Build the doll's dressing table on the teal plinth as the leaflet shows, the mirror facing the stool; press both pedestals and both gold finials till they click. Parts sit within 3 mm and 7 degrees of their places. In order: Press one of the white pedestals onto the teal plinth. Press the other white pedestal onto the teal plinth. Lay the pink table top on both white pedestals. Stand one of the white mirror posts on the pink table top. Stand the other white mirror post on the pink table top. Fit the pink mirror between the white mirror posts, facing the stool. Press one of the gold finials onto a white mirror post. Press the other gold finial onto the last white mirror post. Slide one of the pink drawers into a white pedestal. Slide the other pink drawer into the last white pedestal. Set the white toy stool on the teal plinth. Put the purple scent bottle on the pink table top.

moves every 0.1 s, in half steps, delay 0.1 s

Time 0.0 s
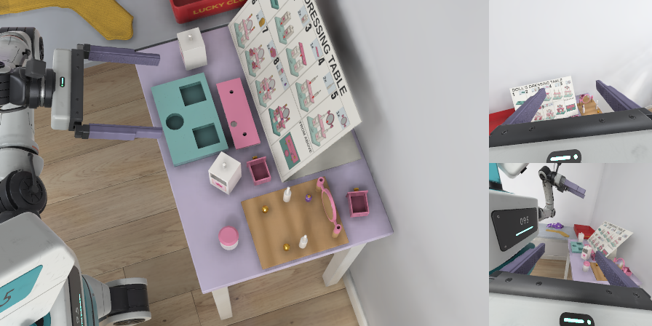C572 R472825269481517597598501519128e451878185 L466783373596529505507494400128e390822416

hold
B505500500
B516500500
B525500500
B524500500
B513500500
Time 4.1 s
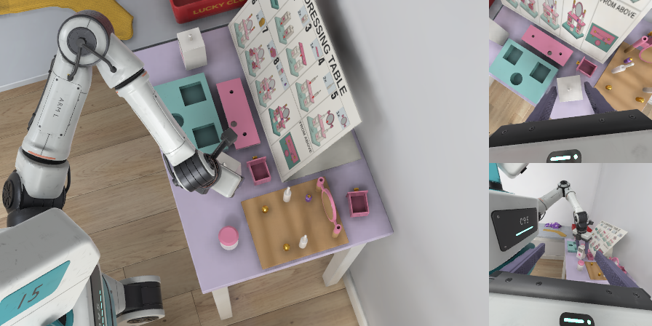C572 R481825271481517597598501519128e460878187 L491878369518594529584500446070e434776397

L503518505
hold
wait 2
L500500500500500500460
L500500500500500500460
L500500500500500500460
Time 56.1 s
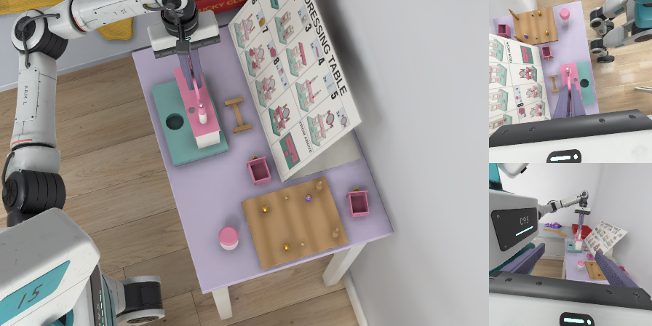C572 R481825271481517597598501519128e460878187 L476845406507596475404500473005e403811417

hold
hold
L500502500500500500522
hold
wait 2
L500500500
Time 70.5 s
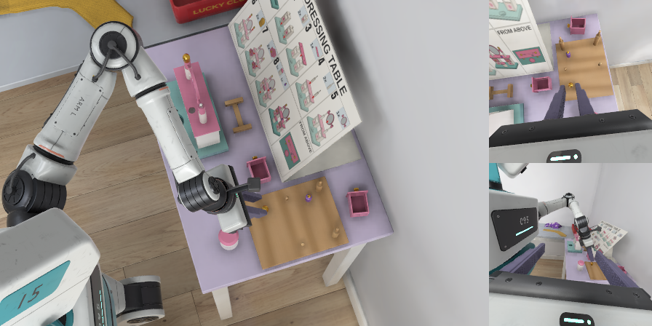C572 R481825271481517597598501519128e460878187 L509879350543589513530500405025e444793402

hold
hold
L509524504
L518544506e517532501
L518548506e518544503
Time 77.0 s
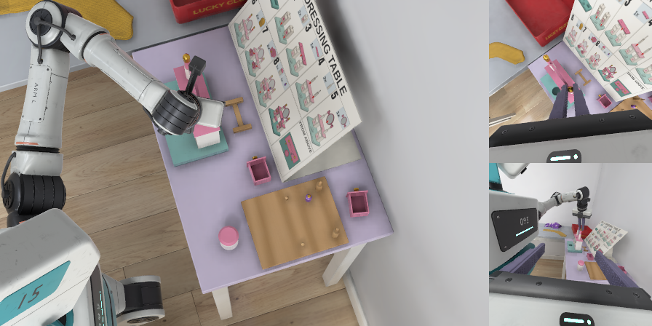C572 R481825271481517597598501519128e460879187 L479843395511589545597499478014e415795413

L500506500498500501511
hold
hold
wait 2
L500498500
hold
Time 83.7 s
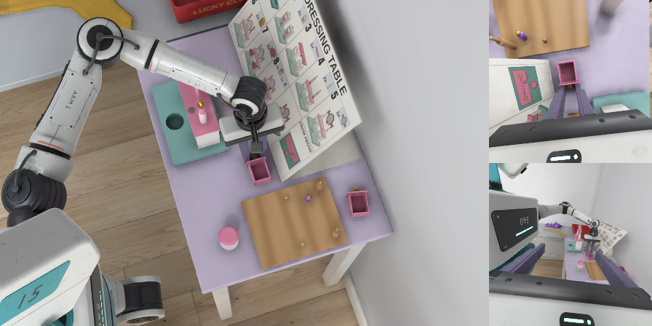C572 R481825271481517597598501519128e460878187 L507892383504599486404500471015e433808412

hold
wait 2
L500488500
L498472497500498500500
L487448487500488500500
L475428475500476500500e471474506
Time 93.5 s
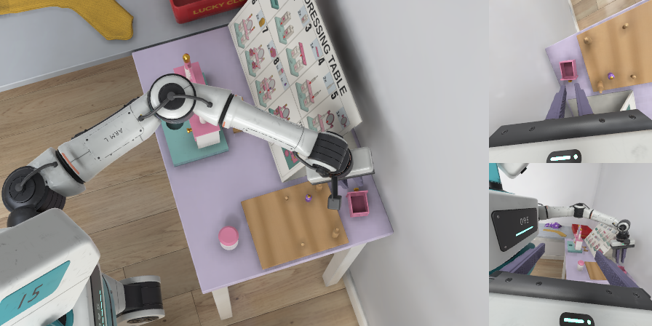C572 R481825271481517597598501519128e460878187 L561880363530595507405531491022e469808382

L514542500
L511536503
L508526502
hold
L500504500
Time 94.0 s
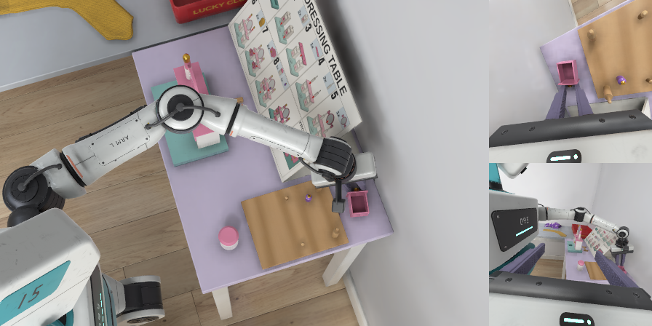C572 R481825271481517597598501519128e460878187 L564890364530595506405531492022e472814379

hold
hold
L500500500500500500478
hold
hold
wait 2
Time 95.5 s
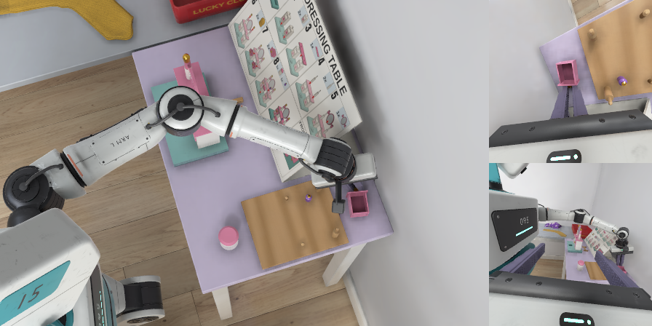C572 R481825271481517597598501519128e460878187 L564891364530595506405531492010e472816380

Le497532502
Re500500500 L500498500
L501488502
L496474498500498500500
L476448491497490499500
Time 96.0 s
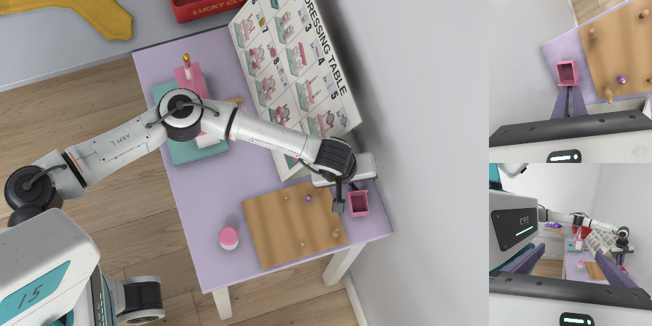C572 R481825271481517597598501519128e460879187 L564889364530595506405531492010e471823380

L453430489496480498500
L442420487496474498500
L437418485494472499500
L429418488493472500500
L420422493491472501500
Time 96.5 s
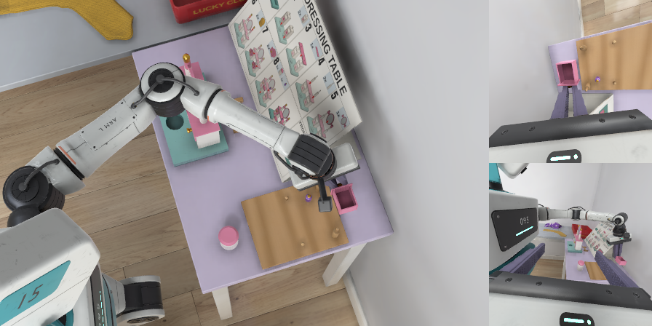C572 R481825271481517597598501519128e460878187 L550869361532594509410533471010e464814390

L416430501492470503500
L410440507490468504500e457468534
L404450513490468504500
L398458519489468505500
L397468524487470506500
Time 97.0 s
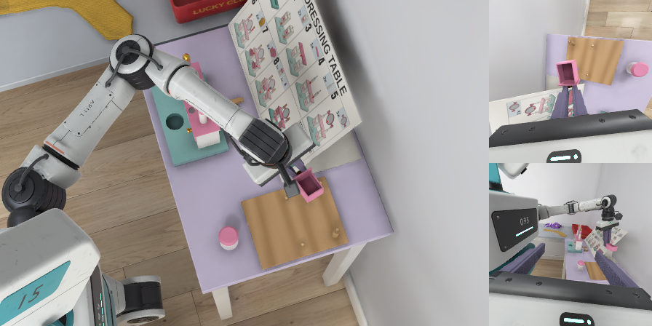C572 R481825271481517597598501519128e460879187 L526852363529595511422530445010e452806401

L396476530488470507500
L395482532488470507500
L394484533487470506500
L395484535485470507500
L395484535486470508500
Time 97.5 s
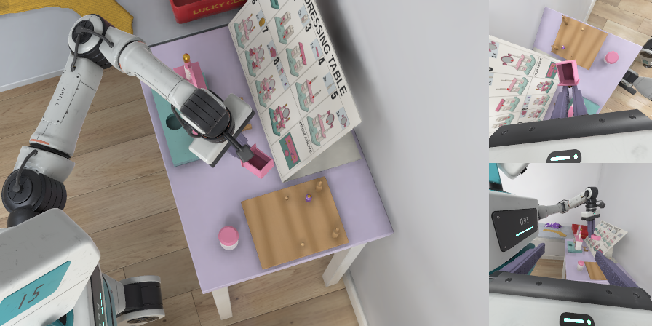C572 R481825271481517597598501519128e460879187 L497845371524597507441520422010e432807412

L395486532486470508500
L395486532487470506500
L395484535487470506500
L400486532488470507500
L423494527491476508500
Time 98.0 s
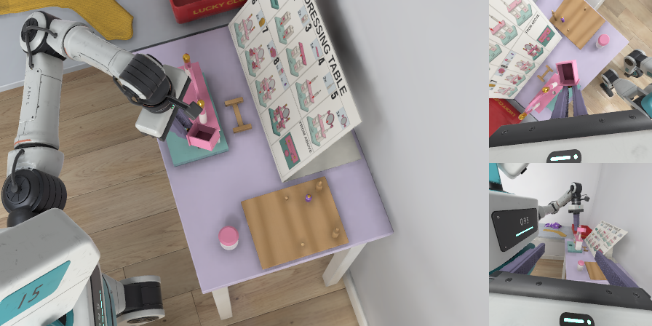C572 R481825271481517597598501519128e460879187 L469841381519598501465507407010e406813417

L444500523494482506500
L452502521496484505500
Re498500501 L453502522496484505500e448504492
L448512534500478507500e432498486
L439530550504468510500e415496477
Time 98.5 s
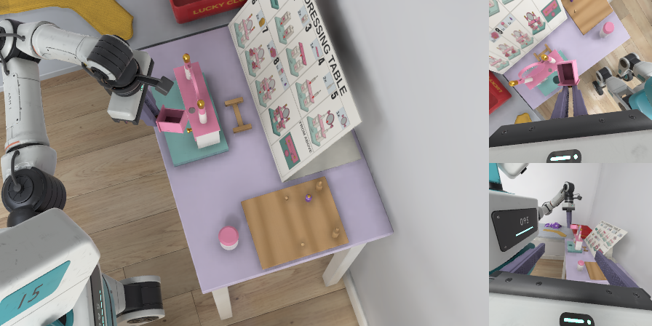C572 R481825271481517597598501519128e460878187 L454841387514599499481501402010e391817417

L451546557509466511500e420486474
L468560558515468512500e440474476
L487570558520470513500e466460483
L501576558522472512500e496460493
L509578556522474512500
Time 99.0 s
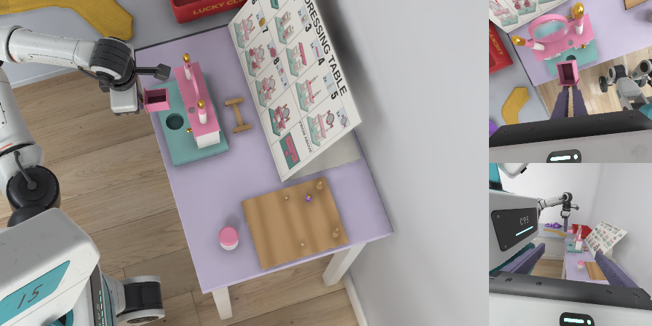C572 R481825271481517597598501519128e460878187 L445857403501599513511513402010e373812411

L513576551522476512500
L512562542520482509500
L508544528513488506500
L504524514507492503500
L503508505
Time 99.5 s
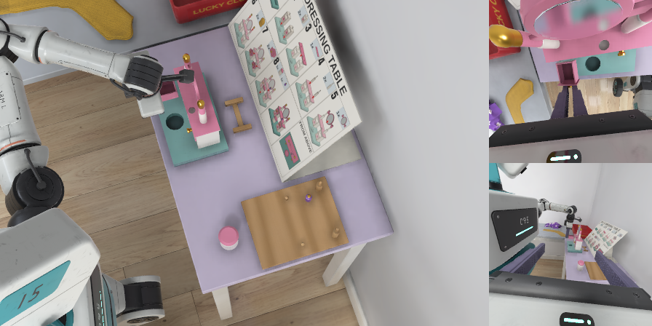C572 R481825271481517597598501519128e460878187 L447873414488595528526530408010e382810414

hold
hold
L507500500
L511500503502502499500
L512500504
L511500503500500500500
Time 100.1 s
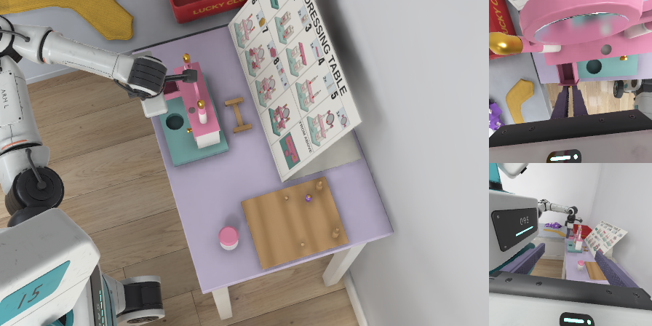C572 R481825271481517597598501519128e460878187 L448874414488595529527531409010e384811414

L512500504
L512500504
hold
hold
hold
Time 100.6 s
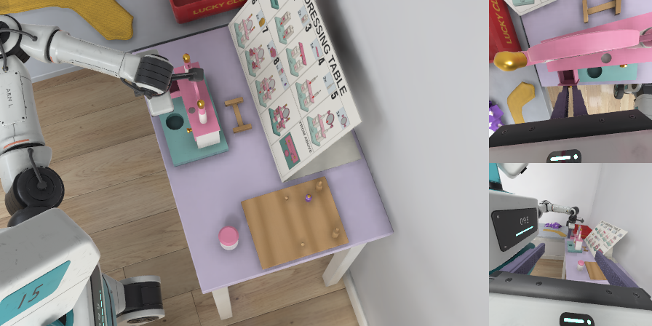C572 R481825271481517597598501519128e460878187 L451874415488595529527531409010e386812415

L517500504
L531500509
L535500511
L531500509
L525500506
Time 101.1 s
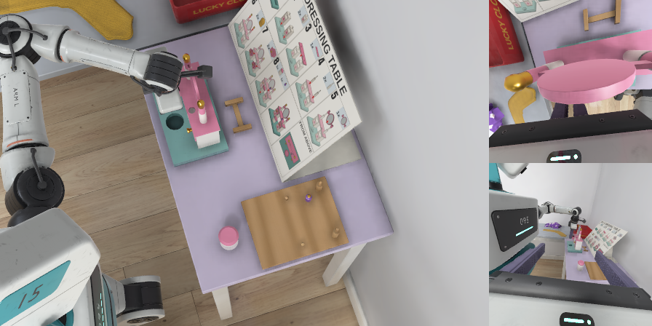C572 R481825271481517597598501519128e460878187 L456874417488595528527531409010e392815417

L515500505
L509500504
L506502501
hold
hold
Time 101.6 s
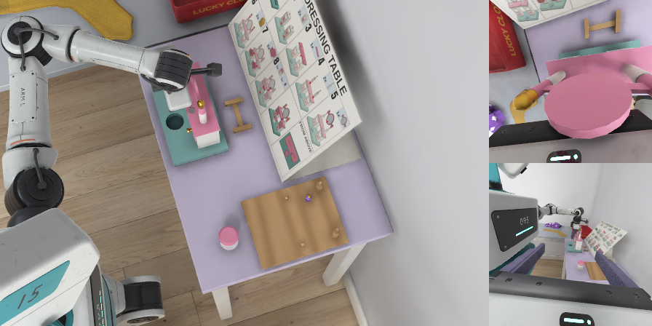C572 R481825271481517597598501519128e460878187 L460874418487595529527531409010e396818417

hold
L503500501500500500516
hold
hold
hold
hold
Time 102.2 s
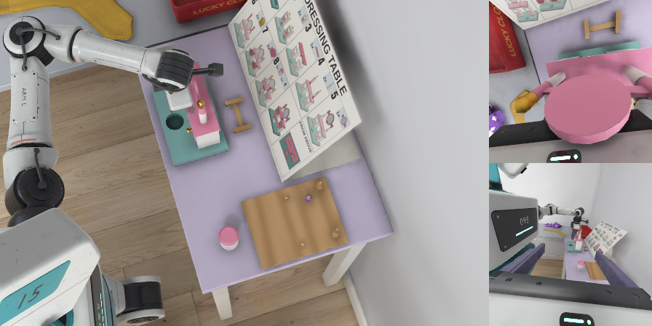C572 R481825271481517597598501519128e460878187 L460874418487595528527531409026e397818417

hold
hold
L480486491499502498532
L466472476498506497500
L480464453494518494500
L505464433489528493500
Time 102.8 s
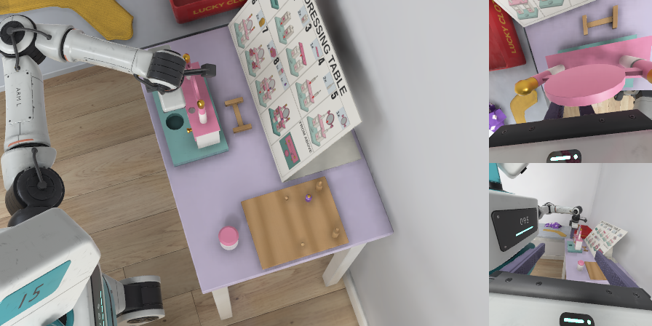C572 R481825271481517597598501519128e460878187 L456871416489595528525530408032e392815417

L520466422488534491500
L523470420488534491500
L525474419486534492500
L527476419485534491500
L529480418485534491500
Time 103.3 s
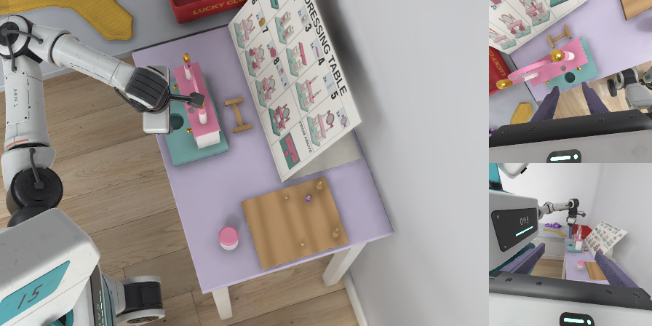C572 R481825271481517597598501519128e460878187 L460862395504598519498519402058e394816417

L531486417485536491500
L535492417486536490500
L538498417486534490500e552514503
L539504419485534491500e548512498
L540510421485534491500e547514496
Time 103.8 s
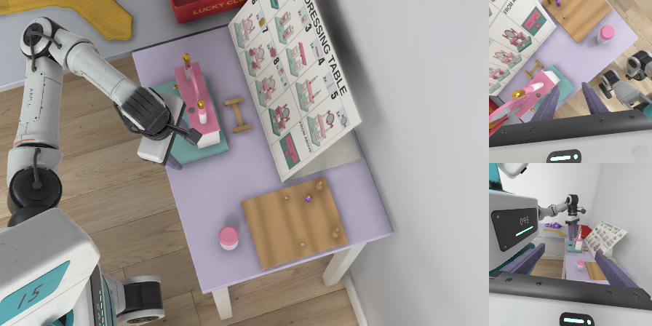C572 R481825271481517597598501519128e460878187 L470859372517598503467509406058e406820418

L541518422486534490500e545520496
L543522426486534490500e544518491
L543526429486534490500e538524493
L544530430486534490500e535526492
L543534433486534490500
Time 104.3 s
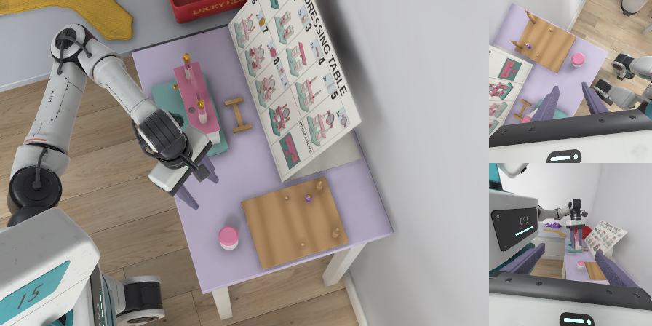C572 R481825271481517597598501519128e460878187 L481864351524596484438502421058e420825416

L540532440486530490500
L530528453490524492500
L523520469492516495500
L512508485495508496500
L502502496499502498500
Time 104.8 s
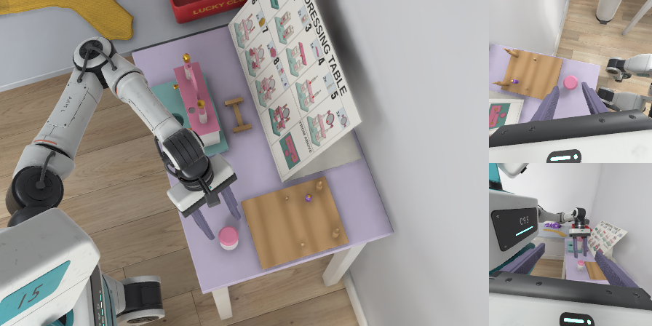C572 R481825271481517597598501519128e460878187 L491871337524592468420500439058e428832413

hold
hold
L505524492
L508546486
L509550485
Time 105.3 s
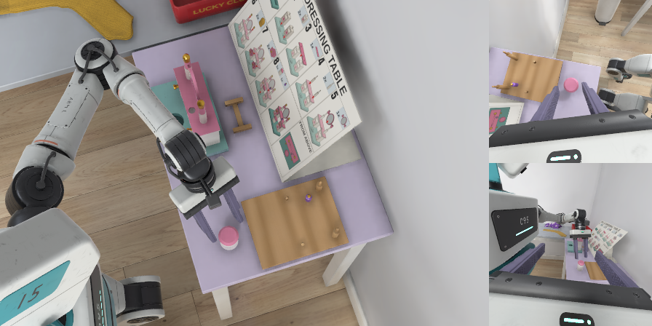C572 R481825271481517597598501519128e460878187 L491874336524591467420500440058e428834413

L507540489
L504522495
L502506499
hold
hold
L500500500500500500460
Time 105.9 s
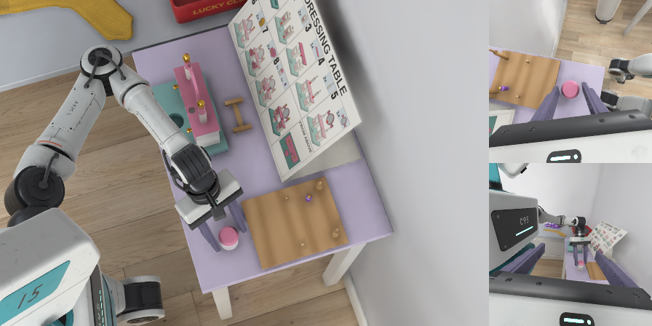C572 R481825271481517597598501519128e460878187 L493882333524591467420500440058e429837411

L500500500500500500460
L500500500500500500460
hold
L500500500500500500460
L500500500500500500490
L500500500500500500490
L500500500500500500490
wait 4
L500490500
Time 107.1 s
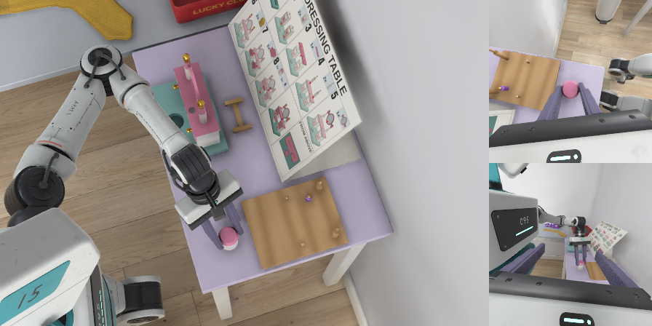C572 R481825271481517597598501519128e460878187 L493882333525591467420500440042e429837411

L498478504501498502500
L478472518507492507500
L454474536514484515500
L441474549518478517500
L436472556519476519500
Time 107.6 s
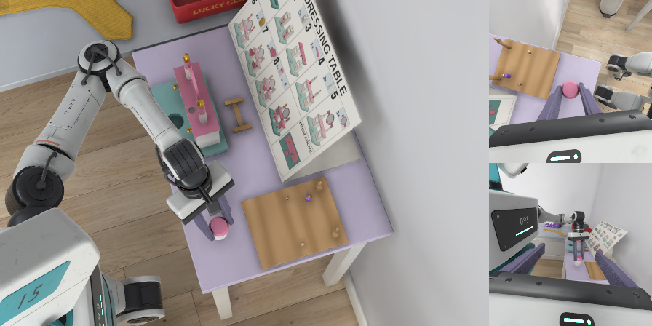C572 R481825271481517597598501519128e460878187 L486876338521595476425499433042e429834412

L435472562517474520500
L434474567517472520500
L433480577515470517500
L436484587511468514500
L445492593505466508500
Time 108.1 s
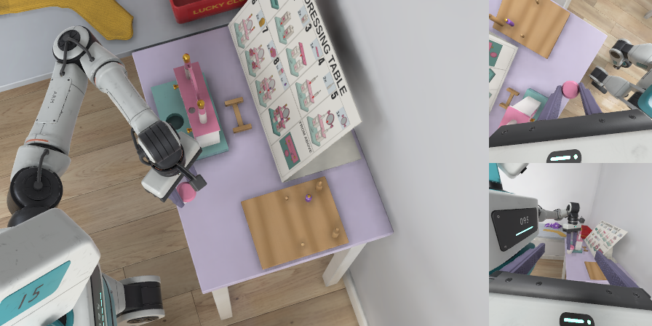C572 R481825271481517597598501519128e460878187 L468870357509599494446500416042e419826416

L459500596502468499500
L473508597498470489500
L485512597496470482500e349434462
L494514593495470477500e372450453
L502516586496472474500
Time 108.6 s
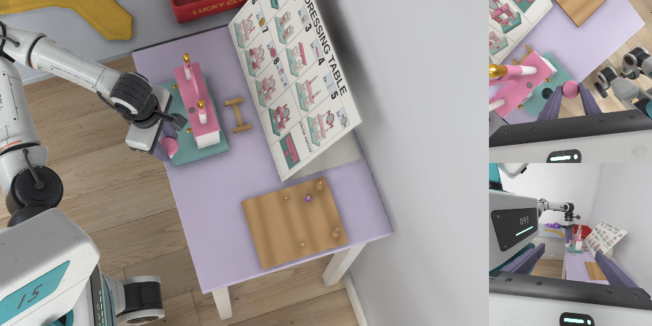C572 R481825271481517597598501519128e460878187 L460871384518598496473501404042e381810413

L508518577496476474500
L508516570496480474500
L508512554499484479500
L505506535499488487500
L502504518500494493500
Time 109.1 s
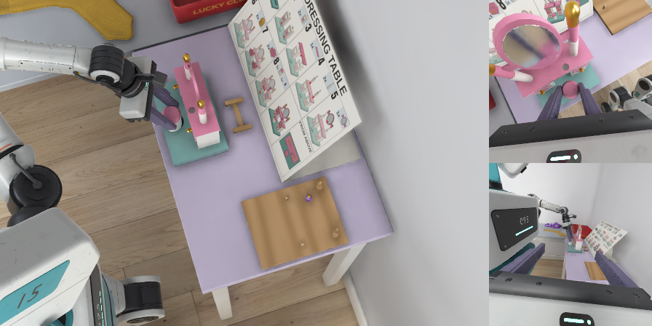C572 R481825271481517597598501519128e460878187 L462875402539592497492500400042e361804403

hold
L500500500
hold
hold
L500504500
L502508499498500501500
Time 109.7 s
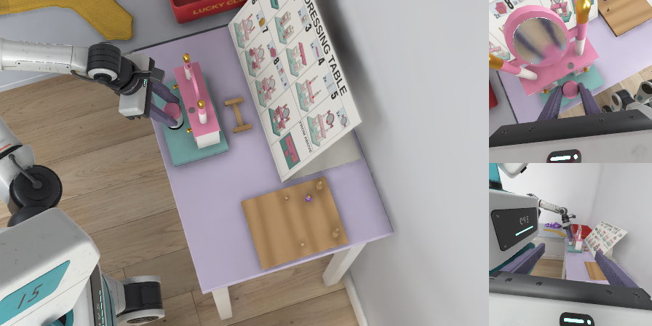C572 R481825271481517597598501519128e460878187 L462875403541591498494501400042e360804402

L502510499
L499508498
L499508498
L500510500
hold
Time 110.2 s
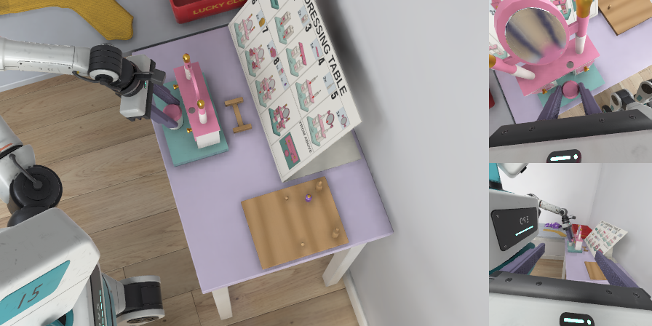C572 R481825271481517597598501519128e460878187 L462878403541591498494500400042e360804402

hold
hold
L500506500
L500512500
L500512500
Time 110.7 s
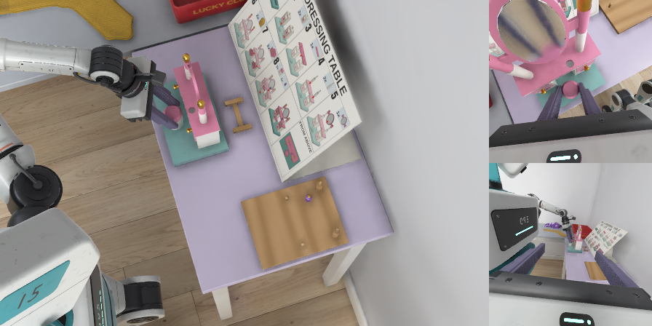C572 R481825271481517597598501519128e460878187 L462880403541591497494500400042e361804402

L500508500
L500504500
hold
hold
L500502500500500500511
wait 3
